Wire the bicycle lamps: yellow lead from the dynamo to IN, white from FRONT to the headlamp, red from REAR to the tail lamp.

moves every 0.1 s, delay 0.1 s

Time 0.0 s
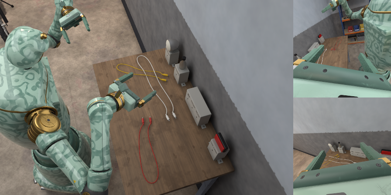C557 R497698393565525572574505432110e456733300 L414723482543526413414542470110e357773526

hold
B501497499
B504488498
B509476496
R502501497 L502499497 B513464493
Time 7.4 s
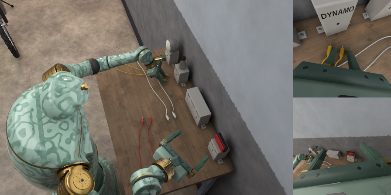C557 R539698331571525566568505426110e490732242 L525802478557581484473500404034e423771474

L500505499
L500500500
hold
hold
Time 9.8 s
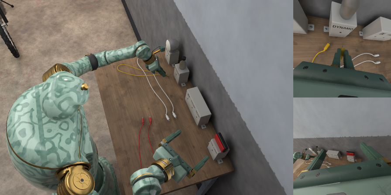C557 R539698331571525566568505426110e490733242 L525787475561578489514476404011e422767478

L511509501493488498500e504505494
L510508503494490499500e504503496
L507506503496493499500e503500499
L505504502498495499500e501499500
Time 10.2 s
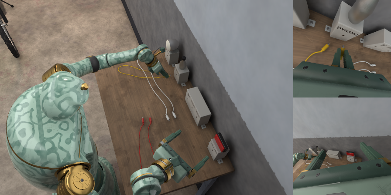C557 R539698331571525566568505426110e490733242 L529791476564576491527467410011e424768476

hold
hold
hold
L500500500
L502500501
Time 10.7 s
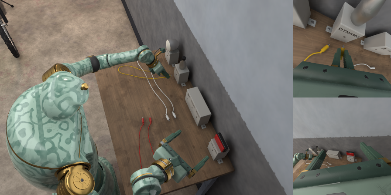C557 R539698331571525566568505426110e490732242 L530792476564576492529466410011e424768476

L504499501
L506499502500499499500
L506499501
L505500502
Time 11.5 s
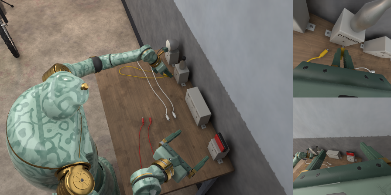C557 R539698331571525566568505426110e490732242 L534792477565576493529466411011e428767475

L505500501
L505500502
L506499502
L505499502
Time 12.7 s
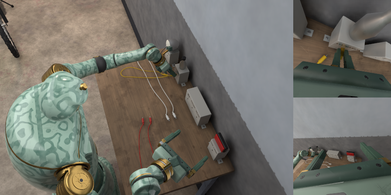C557 R538697331571525566568505426110e490732242 L539792479564576492529466411011e434766474

hold
L501499500500500499500
hold
hold
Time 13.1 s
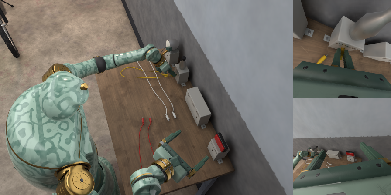C557 R539698331571525566568505426110e490732242 L539792479565576493530466411011e433766474

L500498500501500499500
L499498499
hold
hold
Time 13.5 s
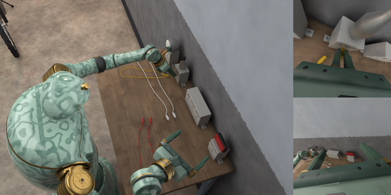C557 R539698331571525566568505426110e490732242 L539792479565576493530466411011e433766474

L499498499500500499523
hold
hold
hold
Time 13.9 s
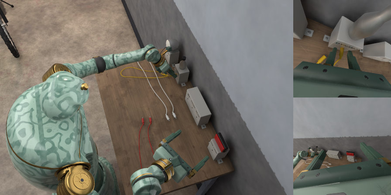C557 R539698331571525566568505426110e490732242 L539791479566575493529466411034e432766474

L498499501500501500500
L493493501501504501500
L487487502503507501500
L482483505506512501500
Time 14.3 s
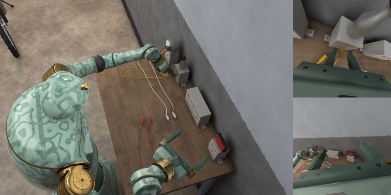C557 R539698331571525566568505426110e490732242 L536789479565576492525468409034e430765476

L481485508508515502500
L484490512508516502500
L488497514508516501500
L491505513509516500500
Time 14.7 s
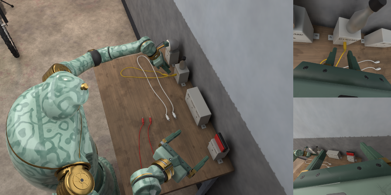C557 R539698331571525566568505426110e490732242 L530785483561578487505480402034e426759481

L493511511509516500500
L495516508508516499500
L497519506508516499500
L498520502507514499500
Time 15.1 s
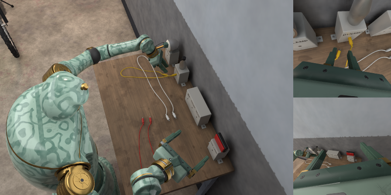C557 R539698331571525566568505426110e490732242 L527791487558579483482493402034e425758482

L499517500506511499500
L499512499504507499500
L499508500503505499500
L499504500
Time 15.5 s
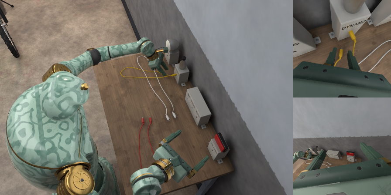C557 R539698331571525566568505426110e490732242 L527797487557580482470500405034e425759482

hold
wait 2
L500500500
L500503500
L501505499500499500500
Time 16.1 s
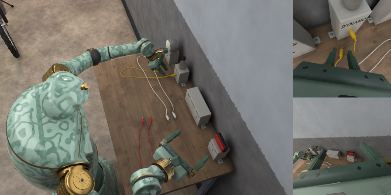C557 R539698331571525566568505426110e490732242 L527798487557580482470500405034e425760481

L501506499
L500505500501499501500
L499505500
L500505500
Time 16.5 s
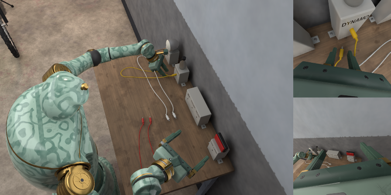C557 R539698331571525566568505426110e490732242 L528800487557580483471500404034e426761481

L500506500
L499506500
L499506500
L499505500
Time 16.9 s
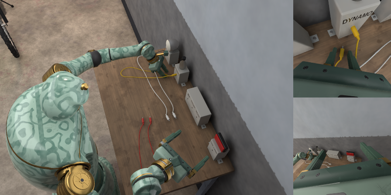C557 R539698331571525566568505426110e490732242 L528803487557580483471500404034e426761480

L500499500
hold
hold
hold
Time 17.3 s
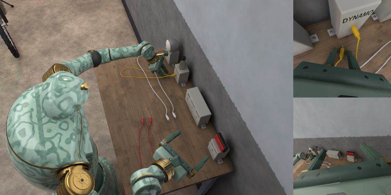C557 R539698331571525566568505426110e490732242 L528803487557580483471500404034e426761480

hold
L499500500
L499500500500500500466
hold
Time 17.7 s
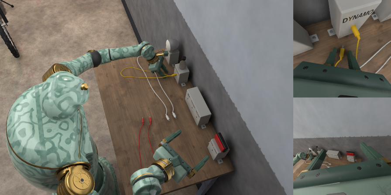C557 R539698331571525566568505426110e490732242 L528803487557580483471500404033e426761480

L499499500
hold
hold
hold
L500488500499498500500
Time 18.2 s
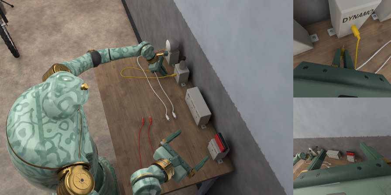C557 R539698331571525566568505426110e490732242 L528803487557580483471500404011e425761480

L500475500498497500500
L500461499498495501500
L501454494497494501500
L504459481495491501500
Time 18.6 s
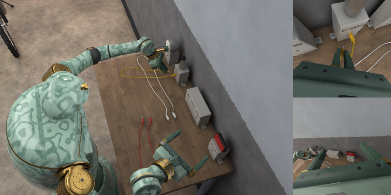C557 R539698331571525566568505426110e490732242 L528789486557580484477497403012e425756483

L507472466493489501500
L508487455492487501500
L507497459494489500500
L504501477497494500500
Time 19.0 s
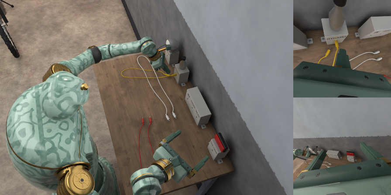C557 R539698331571525566567505426110e490732242 L531782471559580486494488401000e428757482

hold
hold
L499500501500501500529
L497500508501503500500
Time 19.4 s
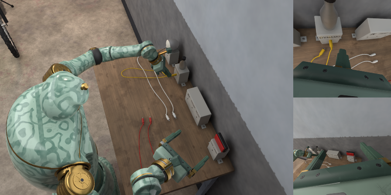C557 R539698331571525566568505426110e490732242 L531782469559580486495487401012e429758481

L495502517503506500500
L493505526504510499500
L493510530504513499500
L495517529505514499500
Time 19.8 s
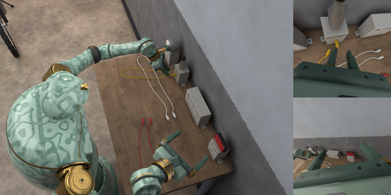C557 R539698331571525566568505426110e490732242 L529784479558580483482492402029e426755483

L499522523505514499500
L502525515505512499500
L504523508504509499500
L504519503502506499500
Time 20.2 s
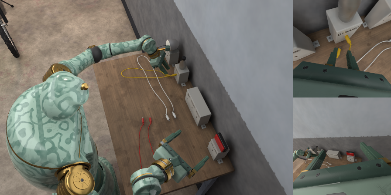C557 R539698331571525566568505426110e490732242 L529794486555580478465498406029e428756482

L503512501501503499500
L501506500501501499500
hold
hold
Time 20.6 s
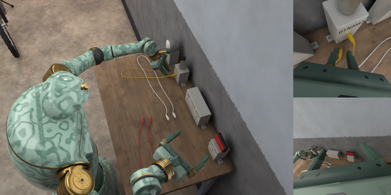C557 R539698331571525566568505426110e490732242 L530798486556580478463500407029e429757481

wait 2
L500502501
L500504501
L500506500
L500506500
